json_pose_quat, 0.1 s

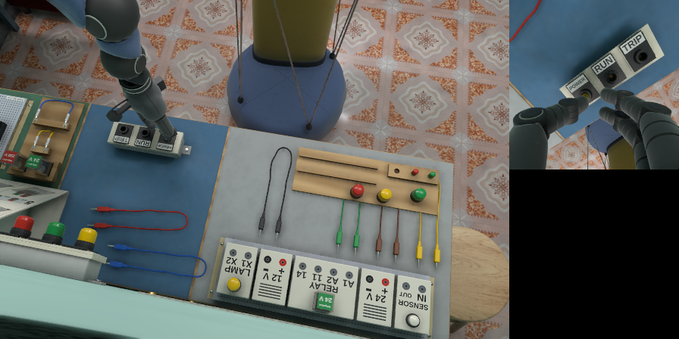R 604 -305 91, 1 1 -100, -71 -71 -1, 15, tips 0 -19 176, 15 18 178, -15 18 178. Base. Camera 1008 -27 949, -34 -5 -94, -9 100 -2
{"arm": {"position": [0.604, -0.305, 0.091], "rotation": [0.005, -0.923, 0.384, -0.003], "gripper": 0.015, "thumb": [0.000, -0.019, 0.176], "index": [0.015, 0.018, 0.178], "middle": [-0.015, 0.018, 0.178]}, "base": [0.000, 0.000, 0.000]}

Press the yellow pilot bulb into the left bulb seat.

{"arm": {"position": [0.602, -0.307, 0.083], "rotation": [0.000, -0.922, 0.386, 0.000]}}
